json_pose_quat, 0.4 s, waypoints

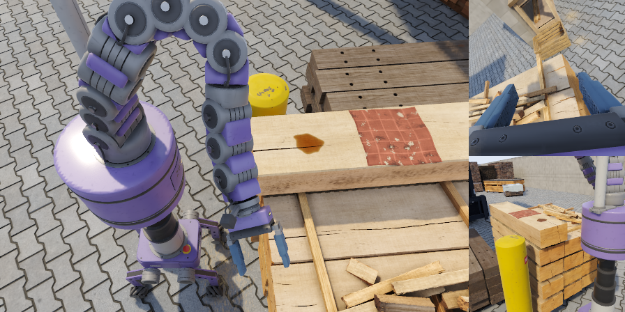R 415 -357 1248, 28 -79 -54, -92 -6 -39, 94. Base. Camera 362 -554 1978, -1 56 -83, 100 0 -2
{"arm": {"position": [0.415, -0.357, 1.248], "rotation": [0.173, 0.575, -0.664, 0.445], "gripper": 0.094}, "base": [0.000, 0.000, 0.000]}

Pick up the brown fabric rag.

{"arm": {"position": [0.414, -0.357, 1.249]}, "base": [0.026, -0.043, 0.053]}
